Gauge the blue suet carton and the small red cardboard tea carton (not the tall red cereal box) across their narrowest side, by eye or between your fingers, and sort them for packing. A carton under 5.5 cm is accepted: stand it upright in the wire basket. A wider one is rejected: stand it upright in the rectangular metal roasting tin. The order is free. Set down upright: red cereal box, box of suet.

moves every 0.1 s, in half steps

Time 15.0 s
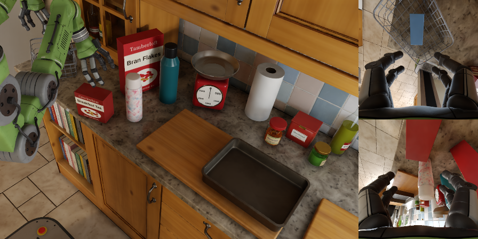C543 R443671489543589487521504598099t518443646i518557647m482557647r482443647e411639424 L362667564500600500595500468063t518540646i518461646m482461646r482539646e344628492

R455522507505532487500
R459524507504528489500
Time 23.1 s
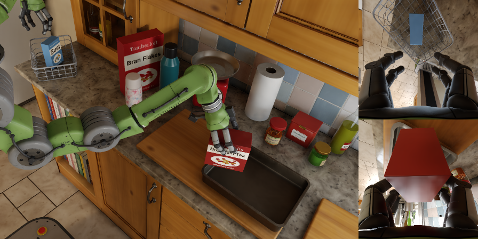C543 R559677417548587489522500598062t518461646i518540646m482540646r482461646e459649397 L362667563500600500595500468063t518540646i518461646m482461646r482539646e344627491

R599498454501496498500
R593506455
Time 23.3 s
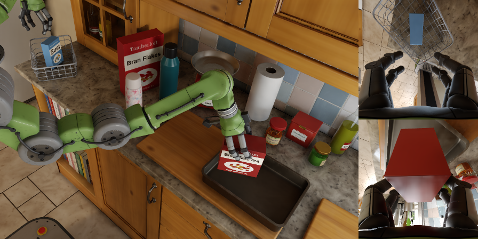C543 R570678412548587489521501598062t518461646i518540646m482540646r482461646e467644396 L362667563500600500595501468063t518540646i518461646m482461646r482539646e344627491

R586522461
R565536470
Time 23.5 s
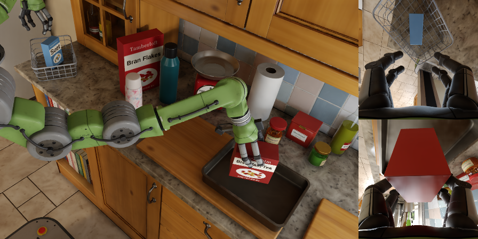C543 R579681408548587489521501598062t518461646i518540646m482540646r482461646e474640395 L362667563500600500595501468063t518540646i518461646m482461646r482539646e344627491

R541544479
R519544490
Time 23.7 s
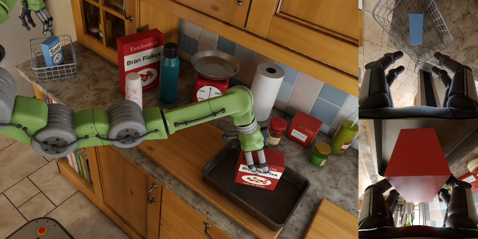C543 R583687406548587489521500598062t518461646i518540646m482540646r482461646e477639394 L363667563499600500595501468063t518540646i518461646m482461646r482539646e344627491

R504536497
R496528503
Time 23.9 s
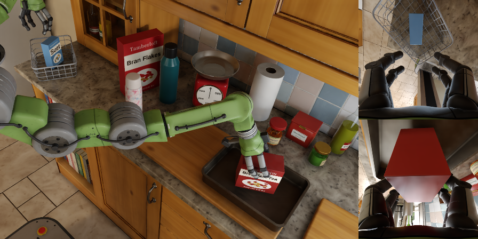C543 R583691406548587490521500598062t518461646i518540646m482540646r482461646e478640393 L362667563499600500595501468063t518540646i518461646m482461646r482539646e344627491

R495522502
R496514500
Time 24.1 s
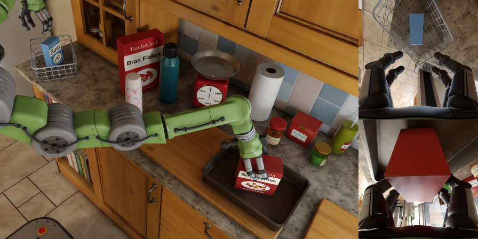C543 R583693406549587490521500598062t518461646i518540646m482540646r482461646e478641393 L362667563500600500595501468063t518540646i518461646m482461646r482539646e344627491

R496510500
R496506500
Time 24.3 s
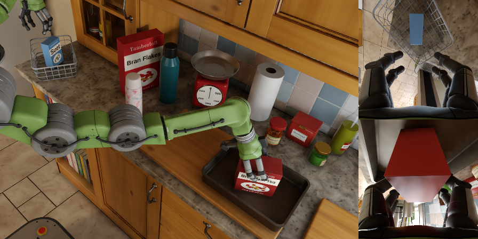C543 R583694406549587490521500598062t518461646i518540646m482540646r482461646e477642393 L362667563499600500595501468063t518540646i518461646m482461646r482539646e344627491

hold
hold
R497500501t500511499i500484498m500484498r500516498
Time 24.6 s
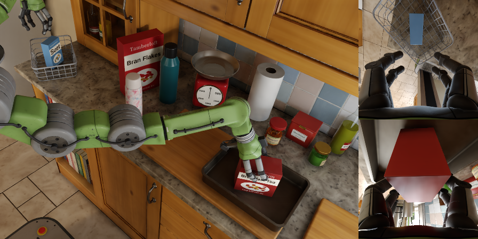C543 R583694406549587490521500598062t518461646i518540646m482540646r482462646e477642393 L362667563500600500595501468063t518540646i518461646m482461646r482539646e344627491

Rt501500500i500499500m500499500r500501500
Rt500499500i500501500m500501500r500499500
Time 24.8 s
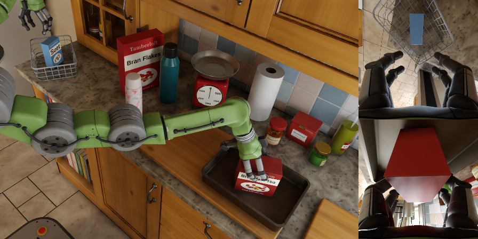C543 R583694406549587490521500598066t519460646i518541646m482541646r482460647e478642393 L362667563500600500595500468063t518540646i518461646m482461646r482539646e344627491

Rt500499500i500501500m500501500r500499500
Rt500499500i500501500m500501500r500499500
Rt500498500i500502500m500502500r500499500
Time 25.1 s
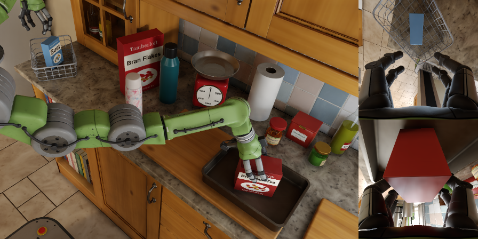C543 R583695406549587490521500598069t519458646i518542646m482543646r482458647e478642393 L362667563500600500595501468063t518540646i518461646m482461646r482539646e344627491

Rt500494500i500507500m500507500r500494500
Rt500493500i500506500m500506500r500493500
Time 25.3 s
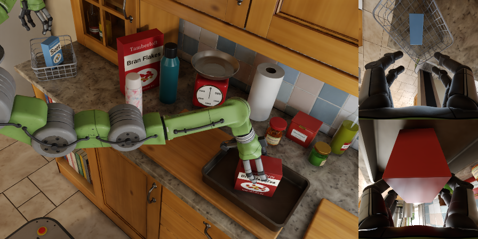C543 R583695406549587490521500598075t519455646i518546646m482546646r482455647e478642393 L362667563500600500595501468063t518540646i518461646m482461646r482539646e344627491

Rt500496500i500503500m500503500r500495500
Rr500498500
Rt500501500
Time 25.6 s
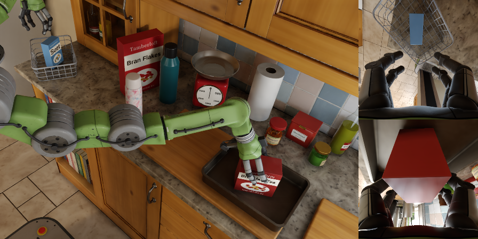C543 R583695406549587490521500598079t519453646i518548646m482548646r482453647e478642393 L362667563500600500595501468063t518540646i518461646m482461646r482539646e344627491

hold
Rr500501500
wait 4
R494496499
hold
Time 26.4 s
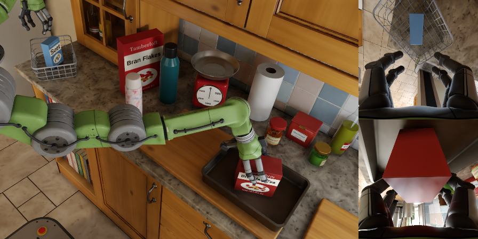C543 R583695406549587490521500598079t519453646i518548646m482548646r482453647e477642393 L362667563500600500595501468063t518540646i518461646m482461646r482539646e344627491

R496498500
hold
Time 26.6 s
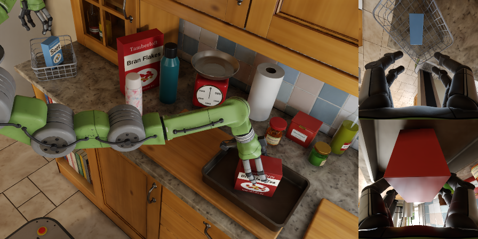C543 R583694406549587490521500598079t519453646i518548646m482548646r482453647e477643393 L362667563500600500595501468063t518540646i518461646m482461646r482539646e344627491

hold
R496484500t500497500i500503500m500503500r500497500
